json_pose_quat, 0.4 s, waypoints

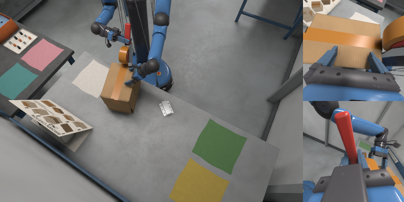R 389 -78 325, 48 86 -15, 78 -35 52, 26. L 587 -105 222, -25 -67 -70, -94 35 0, 94. Base. Camera 1263 4 1239, -43 1 -90, 12 99 -5
{"right": {"position": [0.389, -0.078, 0.325], "rotation": [0.166, -0.524, -0.548, -0.631], "gripper": 0.026}, "left": {"position": [0.587, -0.105, 0.222], "rotation": [0.318, 0.527, -0.756, 0.223], "gripper": 0.094}, "base": [0.000, 0.000, 0.000]}

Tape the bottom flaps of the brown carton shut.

{"right": {"position": [0.398, -0.085, 0.327], "rotation": [0.181, -0.517, -0.556, -0.625], "gripper": 0.000}, "left": {"position": [0.587, -0.105, 0.214], "rotation": [0.312, 0.530, -0.757, 0.219]}}
